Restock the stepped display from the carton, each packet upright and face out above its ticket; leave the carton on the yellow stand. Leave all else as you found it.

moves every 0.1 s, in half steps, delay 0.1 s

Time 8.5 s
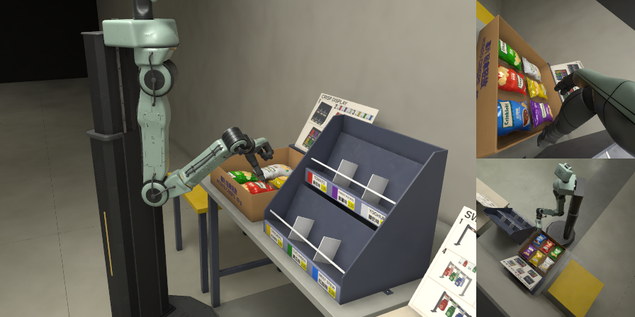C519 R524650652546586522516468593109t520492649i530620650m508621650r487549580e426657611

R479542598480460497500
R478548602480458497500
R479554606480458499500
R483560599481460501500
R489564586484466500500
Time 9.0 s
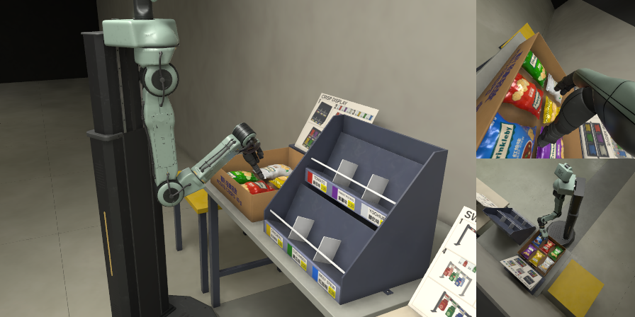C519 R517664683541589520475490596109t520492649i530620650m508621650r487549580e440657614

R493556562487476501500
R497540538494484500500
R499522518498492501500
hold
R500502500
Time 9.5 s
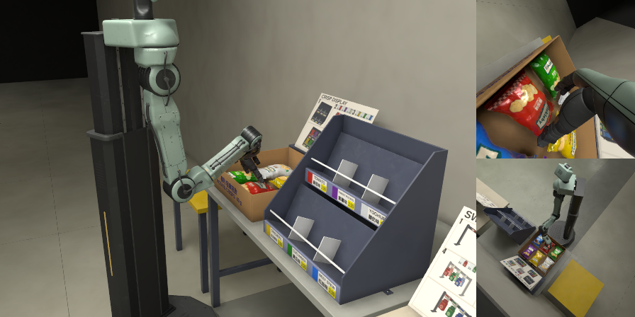C519 R516675695537591518459498591109t520492649i530620650m508621650r487549580e444656618

hold
hold
R501512502500498500500
R504530507498496500500
R506546510498494500500
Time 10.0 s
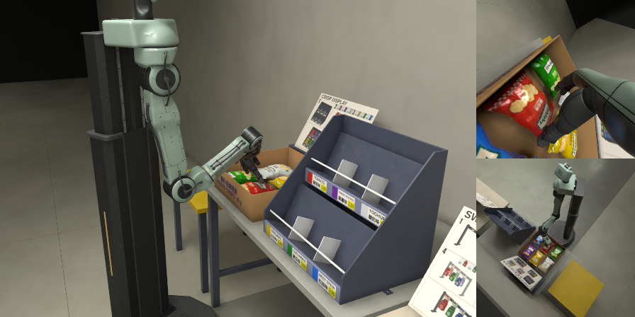C519 R516676695537591519458498591109t520492649i530620650m508621650r487549580e444656618

R507554512498494500500
R508552510
R509546506
R507538504
R506530501
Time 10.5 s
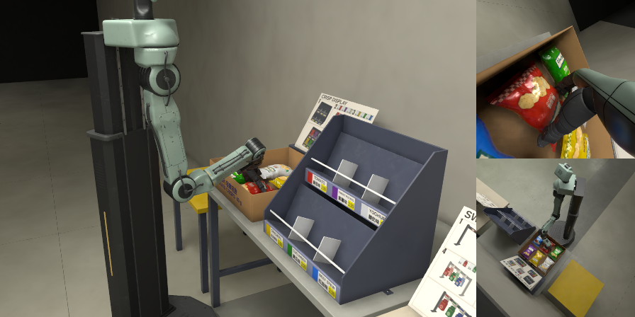C519 R518690698536591519455500589109t520492649i530620650m508621650r487549580e445656618

R504518501
hold
hold
R498500500
Rt500502500i500498500m500498500
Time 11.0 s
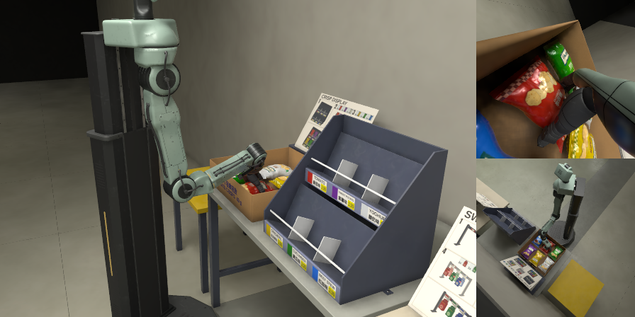C519 R519694699536591519455499589109t520492649i530620650m508621650r487549580e445656618

Rt500505500i500495500m500494500
Rt500508500i501492500m500491500
Rt500510500i501490500m500489500
Rt499500500i500501500m500499500
Rt500504500i500499500m500497500r500500499
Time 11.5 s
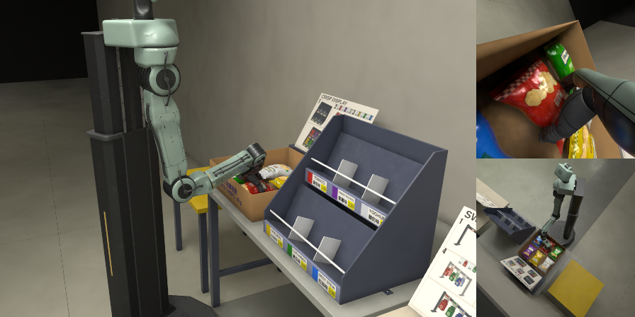C519 R519694698536591519455499589093t520500649i531612650m508612650r487549580e444656618

Rt500509500i499496500m500495500r500500496
Rt500512500i500493500
R500496500r500500496
R500482500t500508500i500494500m500494500r500500497
R502466500t500507500i500494500m500494500r500500497
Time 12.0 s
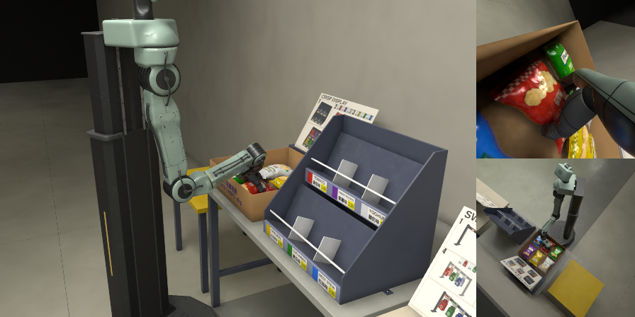C519 R519693698536591519455499589079t520509649i531607650m508607650r487549575e444656618

R502448500r500500497
R504430499502502499500t500503500i500496500m500496500r500501497
R510414492509504498500r500501497
R514410487513506499500t500501500
R515420481513504497500r500501500
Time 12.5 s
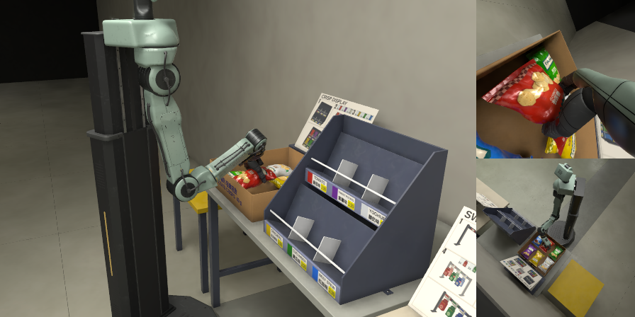C519 R520675698538590522457496590071t520512649i530602650m508602650r487550571e447656619

R514438479511500497500t500500499i500499500r500500502
R511456482509498496500r500500504
R509472490r500499504
R503488495502500499500r500499504
hold
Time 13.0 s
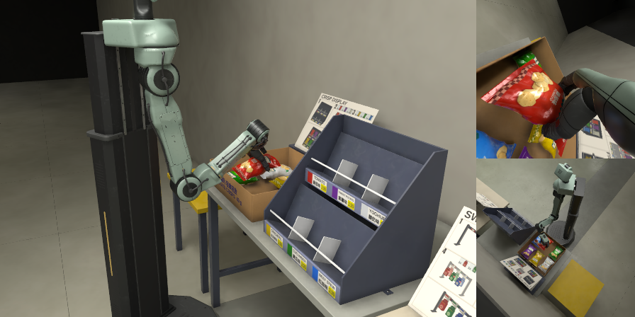C519 R523661693541586530457489590072t520510648i530601650m508602650r487549575e450655619

Rr500500502
hold
Rr500500501
hold
R500496498r500500501
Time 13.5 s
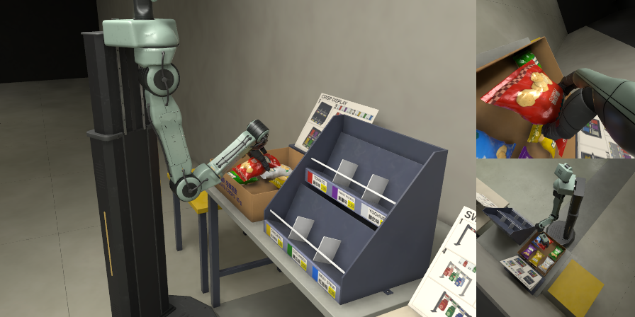C519 R523661693541586530457489590072t520510648i530601650m508602650r487549577e450655619

R505484487503498497500
R511468472506496493500
R516448453509494490500
R522430437512492486500
R527422426512492485500
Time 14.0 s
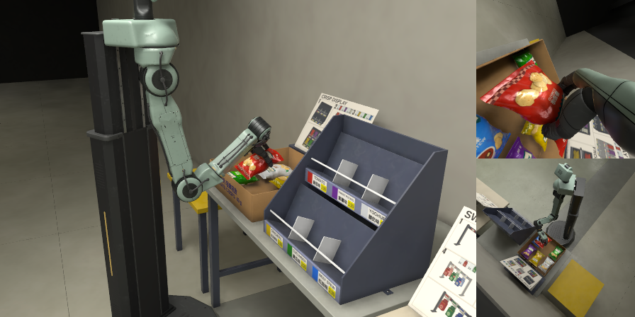C519 R526652686545582536453487587072t520510648i530601650m508602650r487549578e451655618

R530418423513492483500
R530418421513492483500
R533418420513492483500
R535420418511494480500
R540424417512498478500
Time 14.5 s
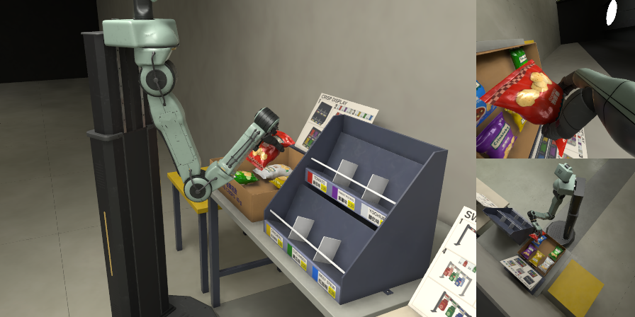C519 R535629665554567550444485581072t520510648i530601650m508602650r487549578e462653612

R543430418514500479500
R548434417514502479500
R556440415514506477500
R562444417515508475500
R566448418516508471500
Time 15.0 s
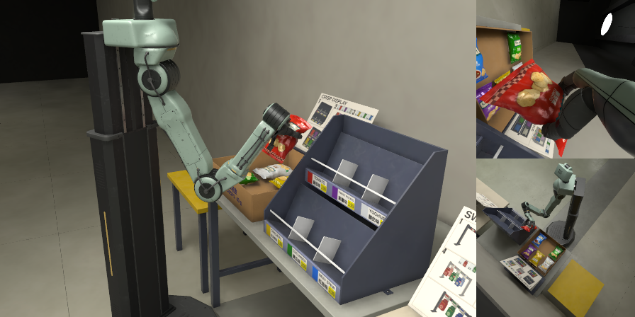C519 R549610642568547557442486580072t520510648i530601650m508602650r487549578e475648601

R570452421517510467500
R574456426518512463500
R583464434520514462500
R596484456521514464500
R602504480520512468500
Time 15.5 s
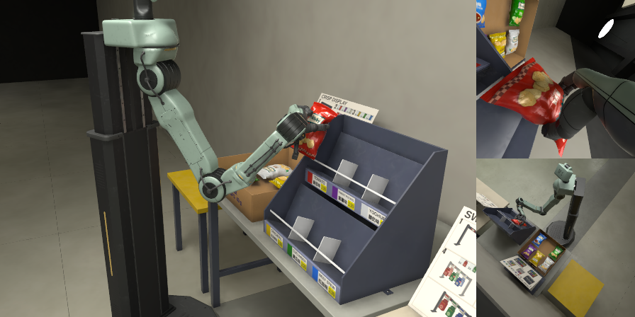C519 R570597622582513555446490583072t520510648i530601650m508602650r487549578e480643591

R589526508513508481500
R571540522
R554542524
R540544520498502501500
R527552515495502505500
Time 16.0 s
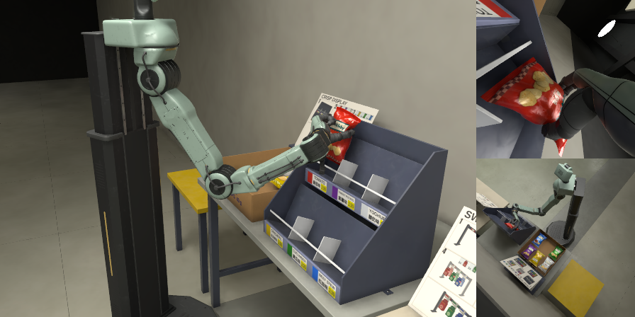C519 R591604624585499553448489585072t520510648i530601650m508602650r487549578e485641593

R516556508492500506500
R505548503492500506500
R498538501494500507500
R494532499494498507500
R494526499492498506500
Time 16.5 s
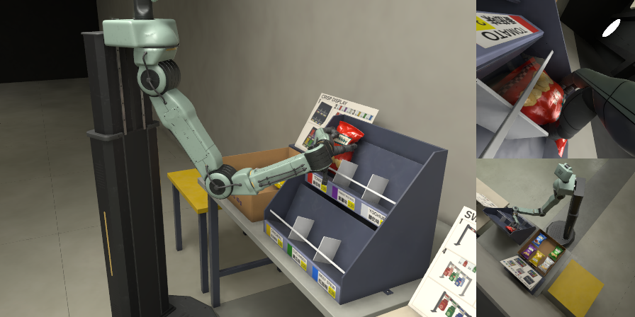C519 R593617626585506553448491585072t520510648i530601650m508602650r487549578e485641594

R496512499
hold
hold
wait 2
R499500498t500501501
Rt500495501i500505500m500505500r500499501
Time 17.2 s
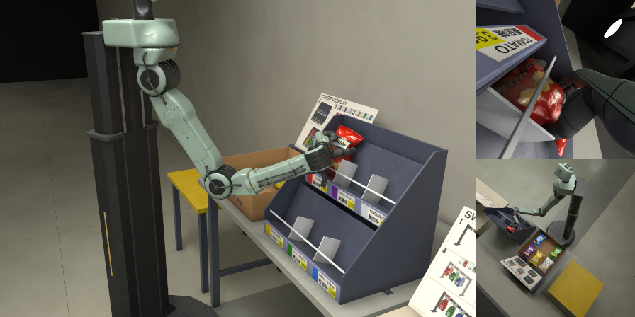C519 R593620626584509553447493585072t520510648i530601650m508602650r487549578e485642594

R497498497t500487501i500514500m500514500r500499502
R497498497t500484500i500514500m500518500
R497498497t500486499i500513499m500515499
R494498499t500493499m500512498
R492498500t500498500i500504500m500511498
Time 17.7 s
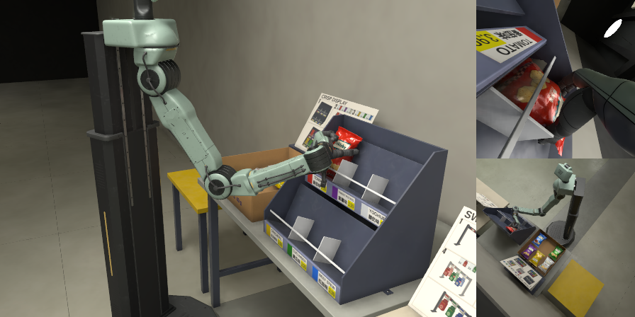C519 R592620624584509553448493585105t520492649i531618650m508615651r487548579e484642594

R492498500
R486496497500500500500t500501500m500511498
R477494492m500511498
R454484476501500502500m500511499
R428476465500500506500m500510499
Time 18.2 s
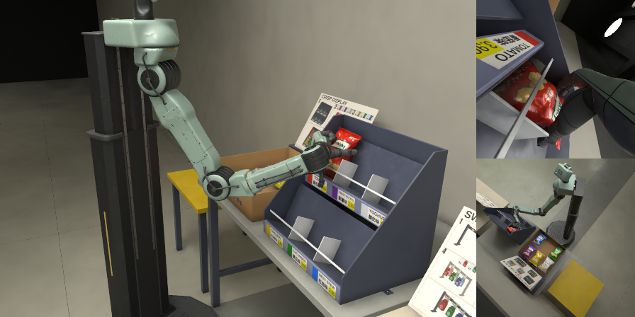C519 R590619623585509552448492585108t520492649i531620650m508619650r487548580e483643593

R404472478498500518500
R393474500494500532500m500497500
R397484532488502538500m500493501
R407496557481504541500m500492501
R416508578478506540500
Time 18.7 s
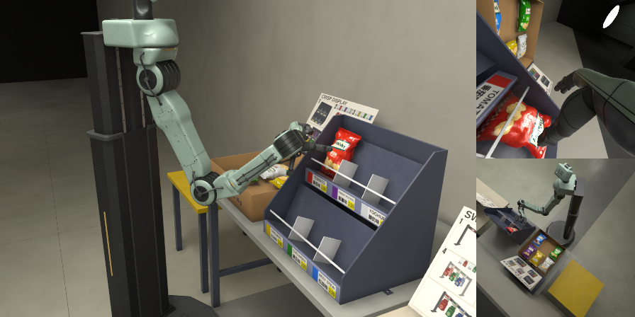C519 R565614621581530550452486587111t520492649i531620650m508625649r487548580e472648594

R424518588476506537500
R439530594476506531500
R455540596477506527500
R474552596480502524500
R494566596481500520500
